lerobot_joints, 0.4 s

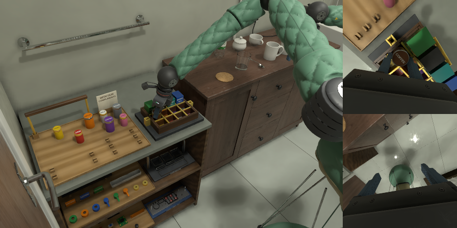R joints 83 44 -78 123 -91 99 -102, 632 -116 1018, 0 0 -100, 0 -100 0, 110. L joints 106 -14 127 116 102 45 130, 611 581 820, 13 18 -98, 82 -58 0, 41. Torso joints 649. Base. Camera -303 789 1609, 73 -22 -65, -26 -96 3
{"right_j1.pos": 83.1, "right_j2.pos": 43.8, "right_j3.pos": -78.0, "right_j4.pos": 122.6, "right_j5.pos": -90.8, "right_j6.pos": 98.6, "right_j7.pos": -101.8, "right_grip.pos": 100, "left_j1.pos": 106.1, "left_j2.pos": -13.9, "left_j3.pos": 127.3, "left_j4.pos": 116.4, "left_j5.pos": 102.3, "left_j6.pos": 45.1, "left_j7.pos": 129.5, "left_grip.pos": 37, "t1.pos": 649.1, "forward.pos": 0.0, "left.pos": 0.0, "turn_left.pos": 0.0}

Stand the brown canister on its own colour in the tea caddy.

{"right_j1.pos": 83.1, "right_j2.pos": 43.8, "right_j3.pos": -78.0, "right_j4.pos": 122.6, "right_j5.pos": -90.8, "right_j6.pos": 98.6, "right_j7.pos": -101.8, "right_grip.pos": 100, "left_j1.pos": 106.0, "left_j2.pos": -13.9, "left_j3.pos": 127.3, "left_j4.pos": 116.3, "left_j5.pos": 102.2, "left_j6.pos": 45.0, "left_j7.pos": 129.6, "left_grip.pos": 51, "t1.pos": 649.0, "forward.pos": 0.0, "left.pos": 0.0, "turn_left.pos": 0.0}
